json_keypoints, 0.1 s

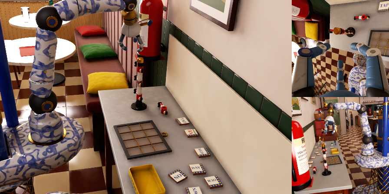R 516 80 379, 30 35 -89, -60 -66 -46, 60, tips 0 -38 147, 33 19 147, -33 19 147. Base. Camera -140 -1165 841, 45 76 -46, 87 -49 4
{"arm": {"points": [480.1, 38.1, 485.3, 539.7, 106.3, 397.0, 491.9, 53.9, 360.4], "thumb": [0.0, -38.2, 146.5], "index": [32.7, 19.0, 146.9], "middle": [-32.6, 19.0, 146.9]}, "base": [0.0, 0.0, 0.000]}

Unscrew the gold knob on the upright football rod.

{"arm": {"points": [503.2, 53.9, 475.1, 561.9, 112.2, 379.5, 507.1, 62.4, 349.0], "thumb": [0.0, -38.5, 146.6], "index": [32.9, 19.2, 147.0], "middle": [-32.9, 19.1, 147.0]}, "base": [-0.1, 0.1, 0.000]}
